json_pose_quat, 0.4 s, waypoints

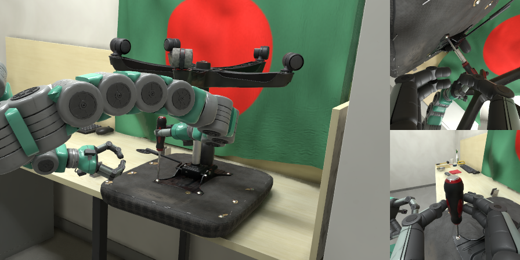R 783 -348 242, 39 88 -25, 91 -41 -2, 25, tips 0 -21 144, 12 21 146, -12 21 146. L 683 -266 156, 75 -65 -13, 57 53 63, 12, tips 0 15 129, 12 -14 130, -12 -14 130. Camera -406 -931 591, 90 36 -25, 39 -92 7
{"right": {"position": [0.783, -0.348, 0.242], "rotation": [0.337, -0.668, -0.425, -0.509], "gripper": 0.025, "thumb": [0.000, -0.021, 0.144], "index": [0.012, 0.021, 0.146], "middle": [-0.012, 0.021, 0.146]}, "left": {"position": [0.683, -0.266, 0.156], "rotation": [0.661, 0.483, 0.575, -0.011], "gripper": 0.012, "thumb": [0.000, 0.015, 0.129], "index": [0.012, -0.014, 0.130], "middle": [-0.012, -0.014, 0.130]}}

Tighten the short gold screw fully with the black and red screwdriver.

{"right": {"position": [0.782, -0.348, 0.239], "gripper": 0.010, "thumb": [0.000, 0.006, 0.131], "index": [0.012, -0.002, 0.136], "middle": [-0.012, -0.002, 0.136]}, "left": {"position": [0.682, -0.266, 0.156]}}
